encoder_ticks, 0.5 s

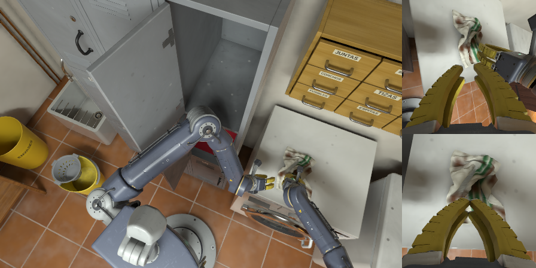R joints 82 55 -104 111 -152 62 45, 648 -293 923, 57 10 -82, 22 -98 3, 0. L joints 113 -14 -136 109 44 -55 -162, 549 -199 983, 60 -42 -68, 11 -80 59, 22. Camera 131 -128 2229, 31 25 -92, 60 -80 -1
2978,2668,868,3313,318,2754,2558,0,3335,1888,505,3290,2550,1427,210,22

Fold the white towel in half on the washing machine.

3015,2641,837,3283,391,2821,2485,38,3335,1888,505,3290,2550,1427,210,21
